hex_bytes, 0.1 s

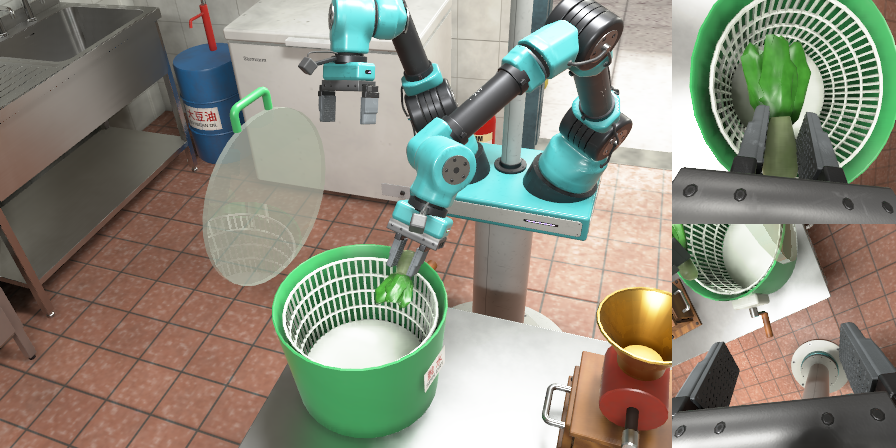R -44 626 1137, -12 88 -45, -78 20 60, 94. L 38 767 850, -44 81 -39, -83 -20 52, 28. Camera 1060, -7 62 79, 99 11 0

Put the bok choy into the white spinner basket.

80080080080080080000087F8BC8A278C829897BB7
